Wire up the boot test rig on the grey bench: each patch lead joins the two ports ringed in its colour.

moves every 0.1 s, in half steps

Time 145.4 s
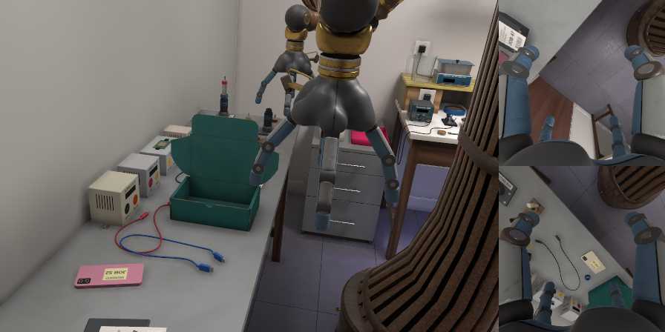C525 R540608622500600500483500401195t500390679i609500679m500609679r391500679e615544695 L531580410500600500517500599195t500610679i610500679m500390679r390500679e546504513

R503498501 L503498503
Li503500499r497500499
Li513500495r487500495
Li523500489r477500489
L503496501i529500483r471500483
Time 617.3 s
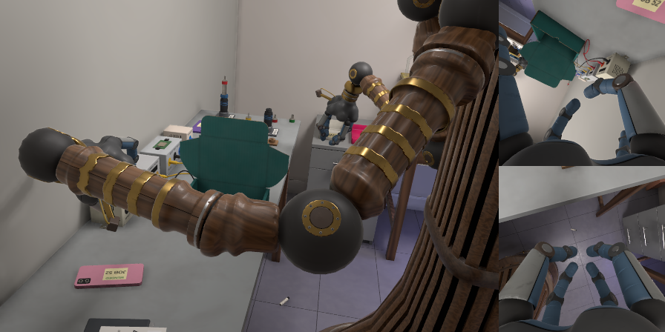C525 R586651650478595523593514534031t500475679i526500679m500526679r475500679e648619548 L438607460518554582466582454017t500519663i646500657m500482663r354500658e524577370

R503584477497488497500e549482488
R510592472496488495500e553478487
R518600464496488495500e557474487
R525606457494488496500e560470488
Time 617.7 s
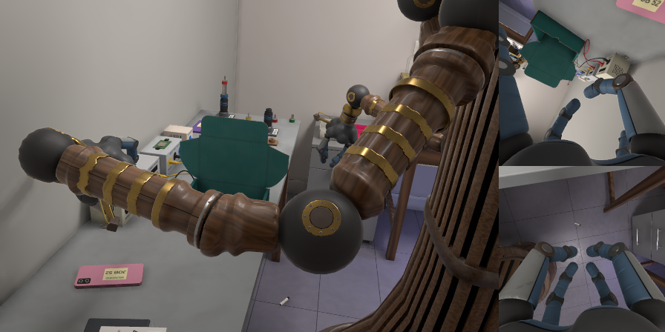C525 R588672642480596518590511542031t500475679i526500679m500526679r475500679e660614545 L438608460519554582466582454017t500519663i646500657m500482663r354500658e524577370

R537608448493488494500e562468487
R549610441493488494500e563464489
R560610436493488494500e563460491
R571606431493490494500e562458492
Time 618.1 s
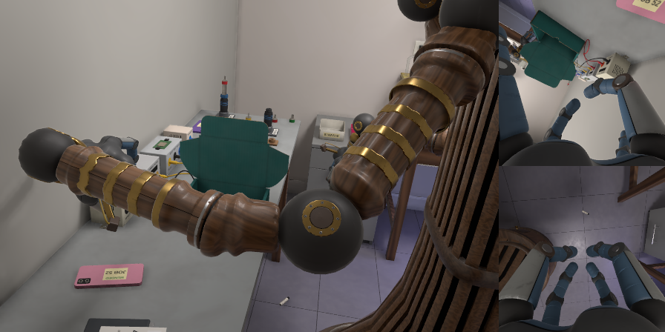C525 R599697629484598511586509549031t500475679i526500679m500526679r475500679e673606543 L438607460519554582466582454017t500519663i646500657m500482663r354500658e524577370

R582600427495490493500e560456493
R592594425494490492500e559454495
R601586425492492492500e554454499
R606576426492492492500e552454500
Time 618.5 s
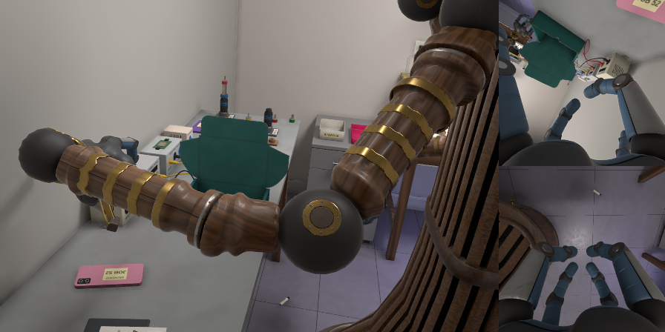C525 R620717612489599506583506555031t500475679i526500679m500526679r475500679e686596542 L438607460519554582466582454017t500519663i646500657m500482663r354500658e524577370

R607564429494492492500e548454502
R607554434497494493500e544456501
R605544439497496493500e538458502
R599534446495496493500e534462503
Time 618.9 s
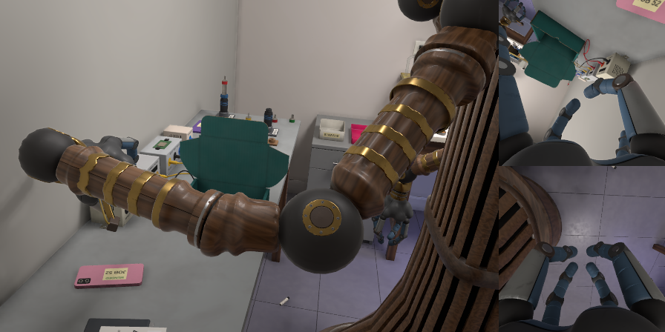C525 R643729597495600503581502558031t500475679i526500679m500526679r475500679e696586541 L438607460518554582466582454017t500519663i646500657m500482663r354500658e524577370

R589526452495496493500e528468506
R579520461498496494500e523472503
R567514468498496494500e519476503
R550510475e514482503
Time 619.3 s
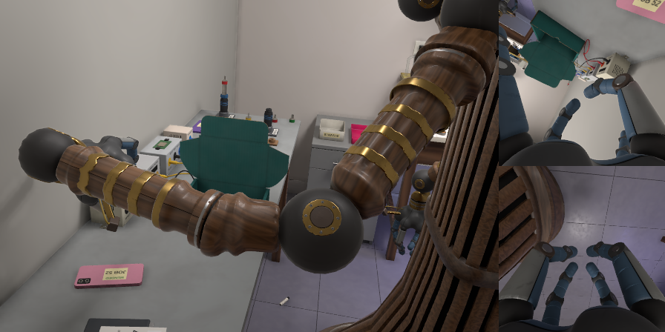C525 R659733588499600501579500561031t500475679i526500679m500526679r475500679e701580542 L438607460518554582466582454017t500519663i646500657m500482663r354500658e524577370

R534506484e510488502
R517502493499500498500
hold
hold
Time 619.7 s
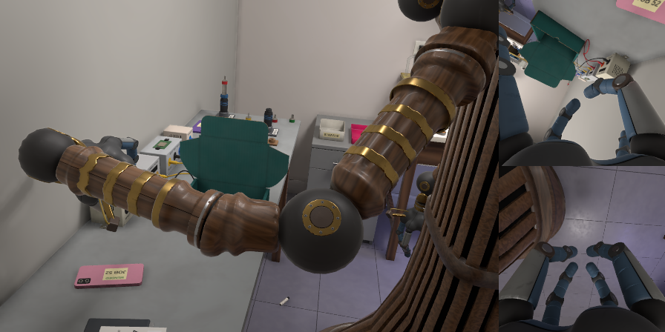C525 R662733587500600500579500561031t500475679i526500679m500526679r475500679e702578542 L438608460518554582466582454017t500519663i646500657m500482663r354500658e524577370

hold
hold
hold
R501502502
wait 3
B498497503
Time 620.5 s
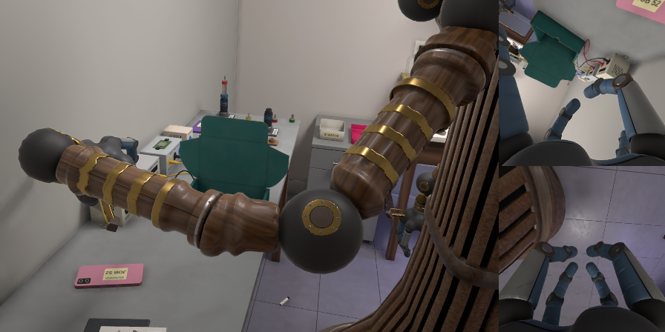C525 R662733587500600500579500561031t500475679i526500679m500526679r475500679e702578542 L438608460518554582466582454017t500519663i646500657m500482663r354500658e524577370

B495492510
B491485518
B486479526
B482472533
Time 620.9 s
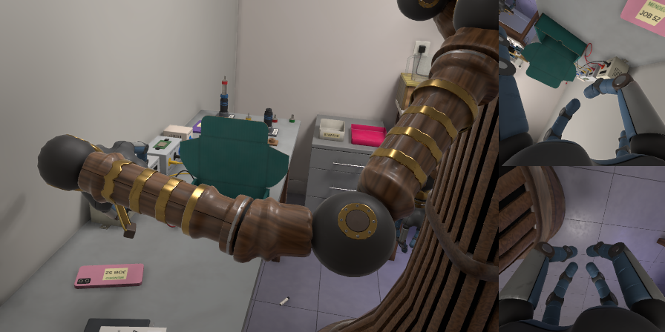C525 R662733596500600500575499566031t500475679i526500679m500526679r475500679e704578551 L446608455513554583469582452017t500519663i646500657m500482663r354500658e535577371

B479466540
B477461547
B474457553
B471452558
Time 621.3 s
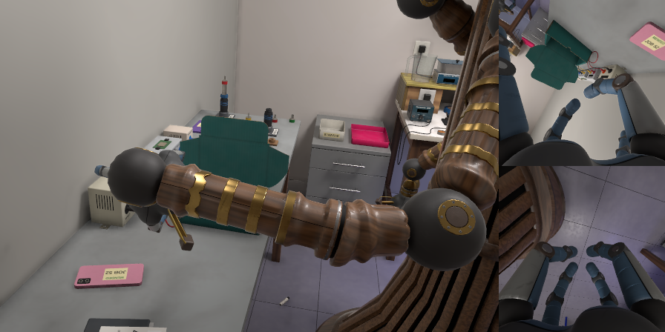C525 R659733617500600500565499576031t500475679i526500679m500526679r475500679e707578578 L467608445501554584477582448017t500519663i646500657m500482663r354500658e565577375

B469448563
B468444567
B467442569
B466440571
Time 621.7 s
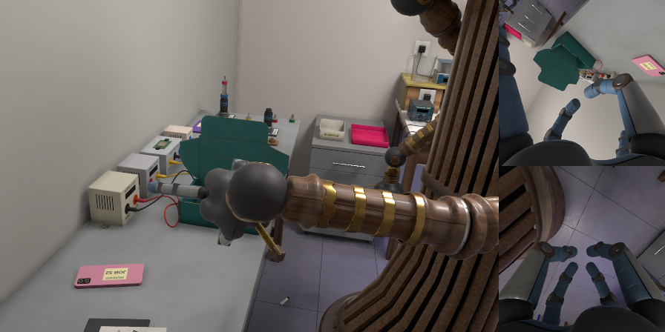C525 R649733645500600500547500588031t500475679i526500679m500526679r475500679e704578615 L497607437483554583488582444017t500519663i646500657m500482663r354500658e606577388

B465440572
B465440573
B466440572
R500500500 B467441570
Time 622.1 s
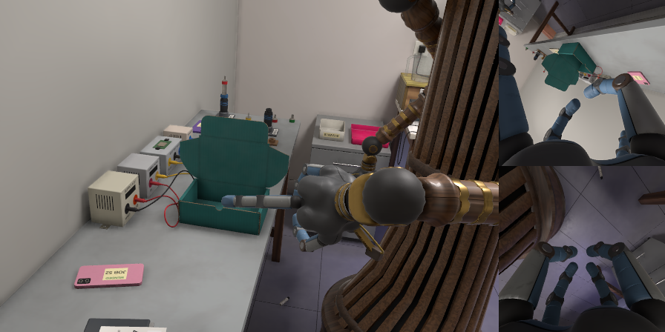C525 R632733671500600500527500596031t500475679i526500679m500526679r475500679e693578655 L530607435465553577500582443017t500519663i646500657m500482663r354500658e648577412

B467444567
B469447564
B471451560
B473455555
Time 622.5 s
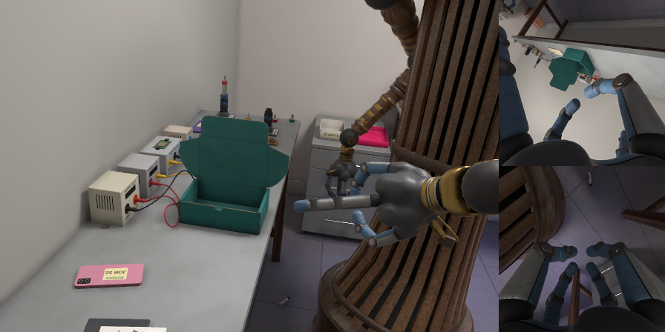C525 R613733691500600500508500600031t500475679i526500679m500526679r475500679e675578688 L559607440451554569511582444017t500519663i646500657m500482663r354500658e679577440

B476460548
B479466542
B482472535
B486477528
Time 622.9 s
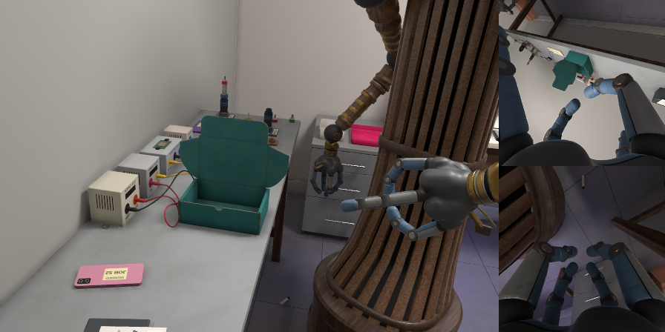C525 R599734702500600500495500600031t500475679i526500679m500526679r475500679e660578707 L576607446443554562518582446017t500519663i646500657m500482663r354500658e697577463

B490483520
B494490513
hold
hold
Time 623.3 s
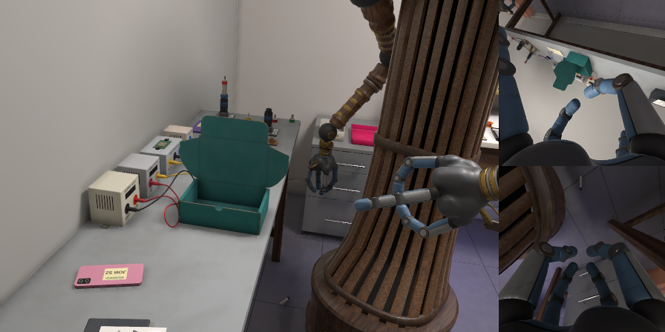C525 R595734704500600500492500600031t500475679i526500679m500526679r475500679e655578713 L580607448441554560520582446017t500519663i646500657m500482663r354500658e702577470

hold
hold
hold
hold
